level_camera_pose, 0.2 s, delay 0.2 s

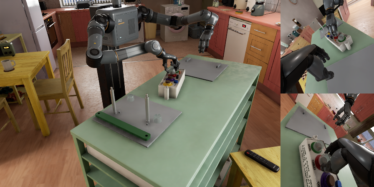R 180 536 1245, 19 98 -6, 91 -15 38, 37, tips 18 19 124, 26 72 125, 6 73 125, -13 42 58. L 418 462 1402, 0 100 0, 49 0 87, 43, tips 16 -17 124, 26 -76 125, 6 -76 124, -13 -40 66. Base. Camera 1512, -3 49 87, 100 5 0
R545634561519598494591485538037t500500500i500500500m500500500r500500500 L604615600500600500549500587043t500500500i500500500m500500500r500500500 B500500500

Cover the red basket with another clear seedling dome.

R546635561519598494591485538023t499507499i500496499m500497499 L605615600500600500549500587043r500500499
